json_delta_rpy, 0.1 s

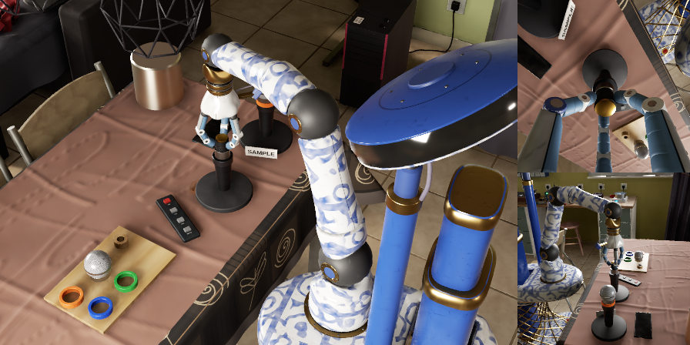R 443 -210 928, 1 0 -100, -22 97 0, 30, tips 0 -21 146, 21 13 146, -20 12 146. Base. Camera -189 1031 2109, 29 -67 -68, -92 -40 0

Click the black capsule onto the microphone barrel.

{"arm": {"position": {"x": 0.3, "y": 0.2, "z": 0.6}, "grip": 0.24, "thumb": {"thumb_x": 0.0, "thumb_y": -3.2, "thumb_z": 0.1}, "index": {"index_x": 2.6, "index_y": 1.0, "index_z": 0.0}, "middle": {"middle_x": -2.2, "middle_y": 1.3, "middle_z": 0.1}}}
